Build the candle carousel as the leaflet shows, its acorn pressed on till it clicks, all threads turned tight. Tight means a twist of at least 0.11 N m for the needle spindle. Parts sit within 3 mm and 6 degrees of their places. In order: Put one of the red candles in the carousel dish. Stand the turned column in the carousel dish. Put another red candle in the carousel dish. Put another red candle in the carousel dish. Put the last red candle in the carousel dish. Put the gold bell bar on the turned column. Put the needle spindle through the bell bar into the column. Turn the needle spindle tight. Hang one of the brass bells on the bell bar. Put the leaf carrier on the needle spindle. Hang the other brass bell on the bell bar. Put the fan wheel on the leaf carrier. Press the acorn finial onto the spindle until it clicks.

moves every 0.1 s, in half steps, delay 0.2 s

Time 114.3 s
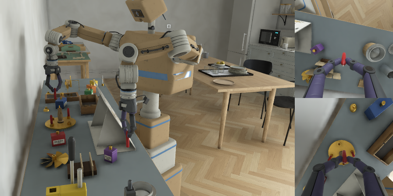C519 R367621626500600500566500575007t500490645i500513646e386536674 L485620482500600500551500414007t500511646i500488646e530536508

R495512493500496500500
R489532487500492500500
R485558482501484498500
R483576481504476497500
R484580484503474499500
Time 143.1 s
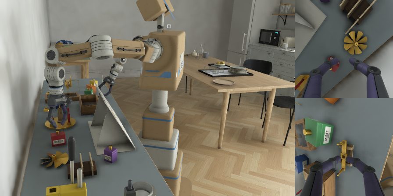C519 R419661738455588486584547525013t500484645i500514646e487563771 L403632526500600500453500412026t500522646i500479646e455544528

R495472499512500465500i500504500
R495474499511500466500
R495478499510500464500
R496480498511500466500
R497484499509500472500
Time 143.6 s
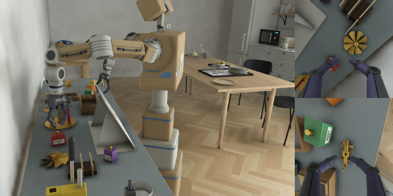C519 R418656738478597493593523529031t500476646i500523646e476557760 L403632526500600500453500412026t500522646i500479646e455544528

R497486499507500480500
R502492499505500488500
R504496500
hold
hold
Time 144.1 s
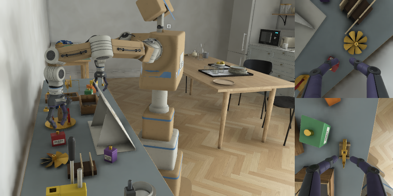C519 R417652737500600499596500529031t500476646i500523646e467557742 L403632526500600500453500412026t500522646i500479646e455544528

hold
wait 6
R505496501
hold
R505496501
hold
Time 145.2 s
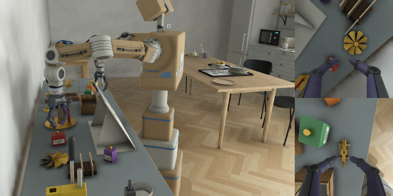C519 R417652737500600500596500529031t500476646i500523646e467557741 L403632526500600500453500412026t500522646i500479646e455544528

hold
R504512500
R506530499500498500500
R506542499
R505544501
R504538502e498548473
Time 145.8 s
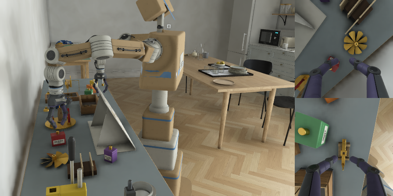C519 R417657737501600500595500530031t500476646i500523646e466559741 L403632526500600500453500412026t500522646i500479646e455544528

R505532501
R504518500
R504504500
hold
Rt500505500i500495500
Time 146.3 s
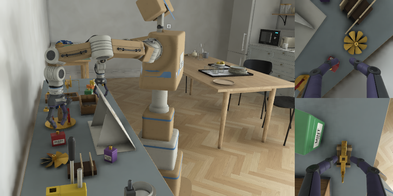C519 R417665737501600500595500530031t500476646i500523646e466568736 L403632526500600500453500412026t500522646i500479646e455544528

hold
Rt500505500
Rt500505500i500495500
Rt500505500i500495500
Rt500505500
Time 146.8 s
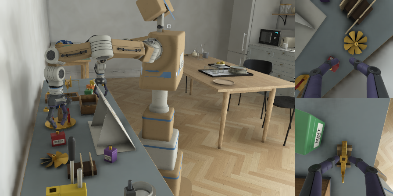C519 R417665737500600500595500530020t500482646i500518646e466568736 L403632526500600500453500412026t500522646i500479646e455544528

Rt500503499i500496499
Rt500510496i500485494
Rt500517492i500475488
Rt500519491i500472486
Rt500520491i500472486
Rt500519491
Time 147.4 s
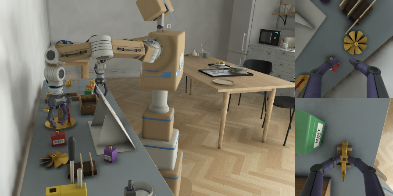C519 R417665737500600500595500530014t500485646i500516646e466568736 L403632526500600500453500412026t500522646i500479646e455544528

hold
hold
R505478501
R505458501500502500500
R511432507500516500500
R515414514500534500500
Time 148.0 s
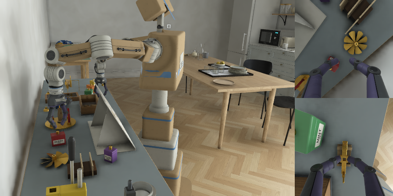C519 R417662737500600500595500530014t500485646i500516646e466567737 L403632526500600500453500412026t500522646i500479646e455544528

R519406521500552500500
R522410522499560498500
R523416524499560498500e513450531
R524428525499552498500e516450528
R522446522499538498500e513456515
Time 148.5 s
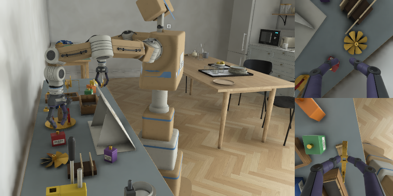C519 R420641741499600500600501492014t500485646i500516646e470553749 L403632526500600500453500412026t500522646i500479646e455544528

R517466518499524498500
R511482512
hold
hold
hold
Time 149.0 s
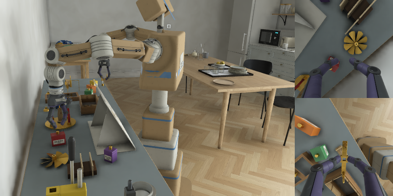C519 R423632745500600500595500468014t500485646i500516646e474544755 L403632526500600500453500412026t500522646i500479646e455545528

B500500501
B498500507
B494501518
B491502531
B487503545
B483503557
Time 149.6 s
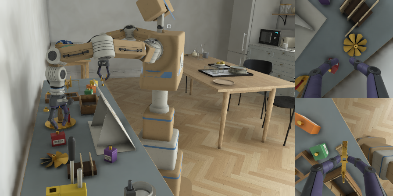C519 R422632743500600500596500471014t500485646i500516646e472544753 L407632523500600500455500411026t500522646i500479646e459544526

B480504566
B479504571
B477504576
B477504578
B476504579
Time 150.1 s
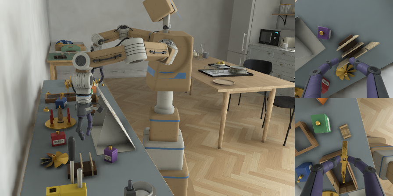C519 R413631716500600500600500491014t500485646i500516646e460544737 L444632498500600500475500403026t500522646i500479646e494544511

B478504574
B480504569
B482503559
B485503549
B489502538
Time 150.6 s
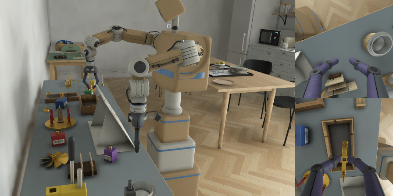C519 R410631679500600500598500518014t500485646i500516646e449544712 L499632477500600500502500400026t500522646i500479646e543544504

B493502525
B497501512
B504499511
B512497522
B520495538
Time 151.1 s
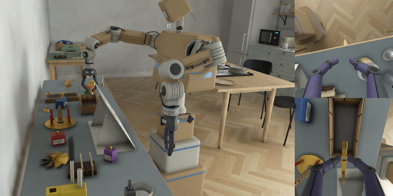C519 R412632662500600500595500530014t500485646i500516646e446544699 L524632473500600500514500401026t500522646i500479646e565544505

B527494552
B533493563
B537493570
B538493572
B536493570
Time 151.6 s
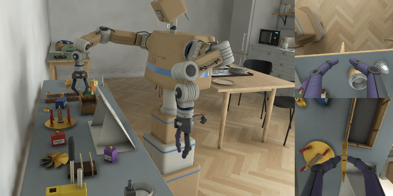C519 R397632635500600500589500546014t500485646i500516646e423544674 L541632468500600500531500405026t500522646i500479646e577545507

B531494561
B526495550
B519496536
B510498519
hold
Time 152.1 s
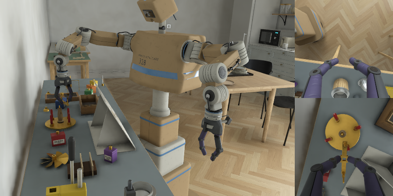C519 R387632597500600500577500564014t500485646i500516646e405544644 L564632466500600500551500414026t500522646i500479646e590545511

hold
hold
hold
hold
hold
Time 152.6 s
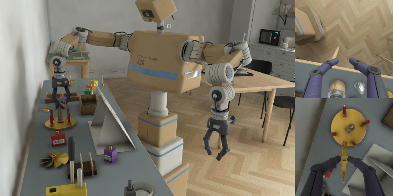C519 R387631594500600500575500566014t500485646i500516646e404544642 L566632466500600500553500415026t500522646i500479646e590545511

hold
R494496519500506500500
R484496537498516499500
R471498559499530497500
R465502574499540497500e478498554
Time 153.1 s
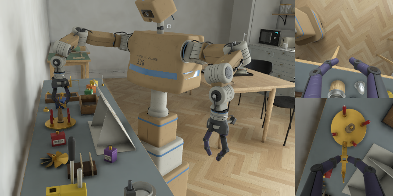C519 R386632595500600500576500565014t500485646i500516646e403544643 L566632466500600500553500415026t500522646i500479646e590544511

R465512574499544497500e480500555
R472520562499538497500
R481524542499528497500
R492522523499516497500
R499512511500506500500
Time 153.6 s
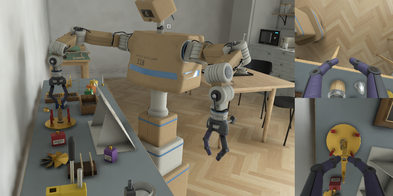C519 R378634611502600499593498537014t500485646i500516646e398545658 L566632466500600500553500415026t500522646i500479646e590544511

hold
hold
R501498503
hold
hold
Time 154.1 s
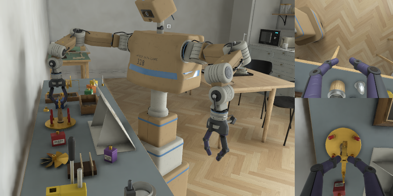C519 R376638614503600499595498530014t500485646i500516646e397547660 L566632466500600500553500415026t500522646i500479646e590544511

hold
hold
hold
hold
hold
R501498498
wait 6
R502498504
R502502504
R501504505501500503500
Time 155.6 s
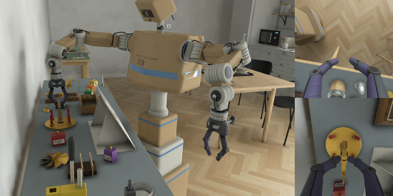C519 R376638613503600499595498530014t500485646i500516646e397547659 L566632466500600500553500415026t500522646i500479646e590544511

R501506505
R502508504
R501508503
R501506503
R501506503
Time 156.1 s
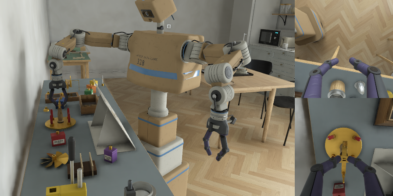C519 R377640613502600499595499530014t500485646i500516646e397548659 L566632466500600500553500415026t500522646i500479646e590544511

R501506503
R501506503
R502506504
R502506504
R501508503
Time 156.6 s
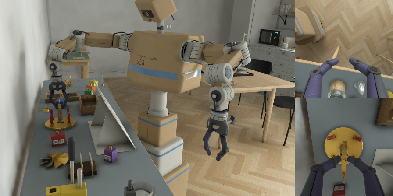C519 R376642613502600499595499530014t500485646i500516646e397549659 L566632466500600500553500415026t500522646i500479646e590544511

R501508503
R502506504
R501498503
hold
R501498503
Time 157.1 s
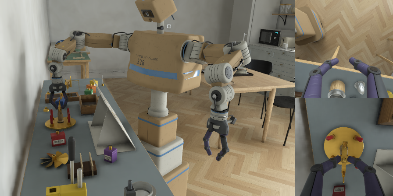C519 R376644613501600499595499530014t500485646i500516646e397550658 L566632466500600500553500415026t500522646i500479646e590545511

hold
hold
hold
R502498504500496500500
R502498504500492500500t500514494i500478490
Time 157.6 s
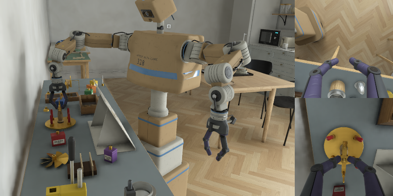C519 R376643613502600499595499530014t500485646i500516646e397550658 L566632466500600500553500415026t500522646i500479646e590545511

Rt500505498i500492497
Rt500499500i500501500
Rt500497500i500503500
Rt500496500i500505500
Rt500494500i500505500
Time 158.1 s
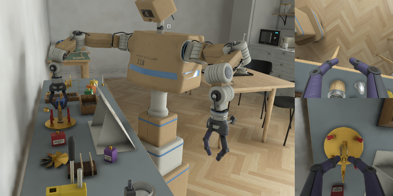C519 R377643613501600499594499533017t500483646i500517646e397550658 L566632466500600500553500415026t500522646i500479646e590544511

Rt500495500
Rt500497500i500502500
R501496503
R501484503500504500500
R501468503500506500500
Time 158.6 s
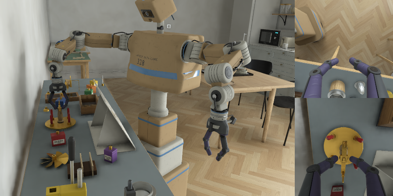C519 R377643613502600499594499533028t500477646i500522646e397550658 L566632466500600500553500415026t500522646i500479646e590544511

R504458505
R507454508500494500500
R509462512500472500500
R512474516500452500500t500497500i500503500
R515486518500442500500
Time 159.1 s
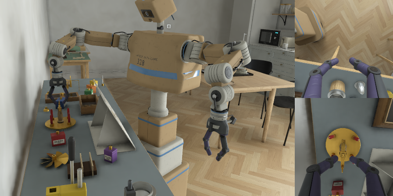C519 R378634614501600499592499539028t500477646i500522646e397545661 L566632466500600500553500415026t500522646i500479646e590544511

R517490519500438500500t500498500
R515494518500440500500
R515494518499438502500
R517496519499438502500
R517498519500440500500
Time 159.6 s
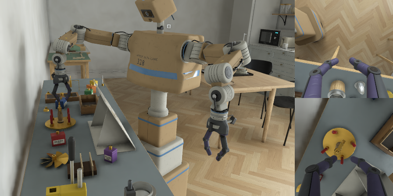C519 R381632618501600500563500577034t500474646i500525646e397542665 L566632466500600500553500415026t500522646i500479646e590544511

R517500519500446500500e501490505
R517498519500454500500e502486508
R511498513500470500500e502492501
Re500500496
R501498503
